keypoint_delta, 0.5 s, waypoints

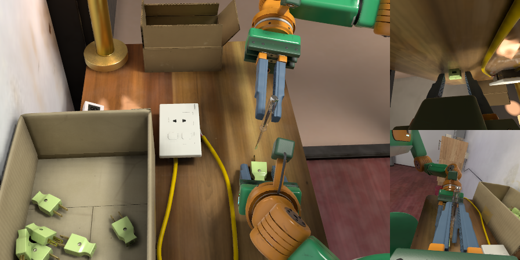R 113 506 479, -12 20 -97, -99 -12 10, 12. L 113 626 458, 4 58 81, -100 -1 6, 39. Camera 642, 1 75 66, 100 -1 0

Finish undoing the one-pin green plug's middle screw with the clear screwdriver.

R505465535491579535523563518 L498462446494488506494498503
